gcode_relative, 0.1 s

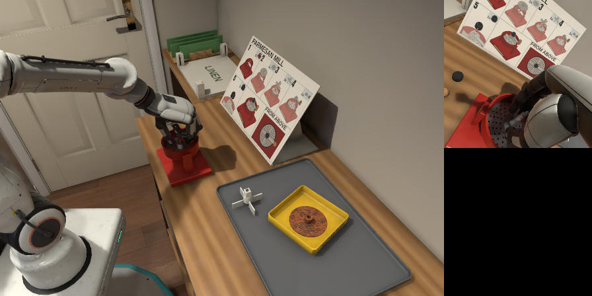R 349 365 118, -2 3 -100, 93 36 0, 25, tips 22 44 177, 34 90 179, 9 91 178, -14 57 92, -30 56 84. Camera 528 -448 786, -4 75 -66, 100 2 -4

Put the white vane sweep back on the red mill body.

G91 G1 X0.1 Y-0.2 Z18.1 A0.0 B0.0 C0.0 S23.9
M100 (middle) 0.0 -1.6 0.0
